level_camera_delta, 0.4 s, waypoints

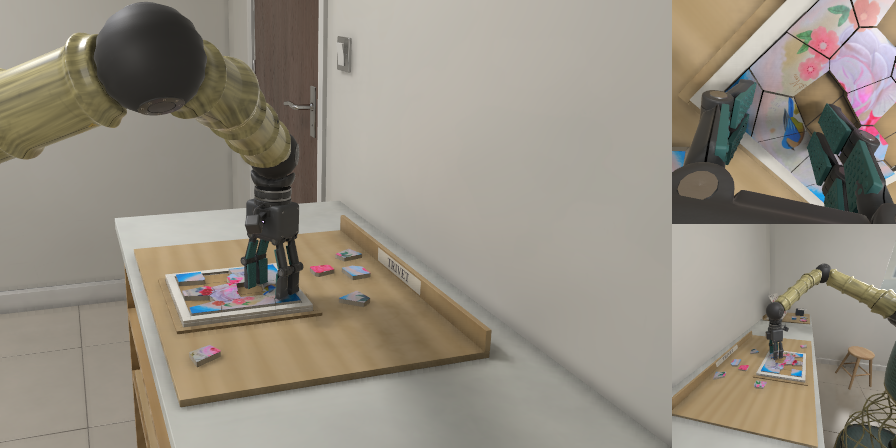R -106 490 1247, -2 100 -1, -79 -1 61, 62. Camera 1342, 0 29 96, 100 -2 0

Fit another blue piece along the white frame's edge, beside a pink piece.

R501490501500501500500
